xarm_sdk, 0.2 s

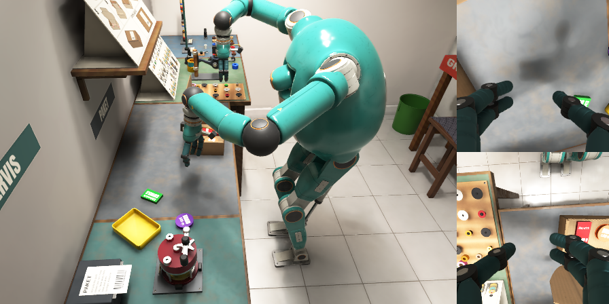R 366 -234 202, 0 0 -100, 1 100 0, 44, tips 0 -31 146, 12 30 146, -12 30 147. L 496 210 107, 10 2 -99, 39 92 6, 51, tips 0 35 145, 12 -34 147, -12 -34 146. Base. Camera 410 1077 838, -4 -77 -63, -100 5 0
right.set_servo_cartesian([366.3, -234.3, 202.4, -179.8, 0.0, 179.6])
right.set_gripper_position(297)
right.move_thumb(0.0, -31.4, 145.6)
right.move_index(11.5, 29.6, 146.2)
right.move_middle(-11.5, 29.8, 146.7)
left.set_servo_cartesian([495.5, 210.0, 107.5, 176.5, 4.7, 156.9])
left.set_gripper_position(346)
left.move_thumb(0.0, 34.7, 145.3)
left.move_index(11.5, -33.8, 146.6)
left.move_middle(-11.5, -33.8, 146.5)
base.move(0.0, 0.0, 0.0)

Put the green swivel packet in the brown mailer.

right.set_servo_cartesian([366.7, -234.1, 202.4, -179.8, 0.0, 179.6])
right.set_gripper_position(299)
right.move_thumb(0.0, -31.2, 145.7)
right.move_index(11.5, 30.0, 146.2)
right.move_middle(-11.5, 30.2, 146.8)
left.set_servo_cartesian([536.3, 247.9, 94.0, 173.8, 7.0, 152.7])
left.set_gripper_position(348)
left.move_thumb(0.0, 35.0, 145.3)
left.move_index(11.5, -34.1, 146.9)
left.move_middle(-11.5, -33.7, 146.7)
base.move(-0.1, 0.0, 0.0)
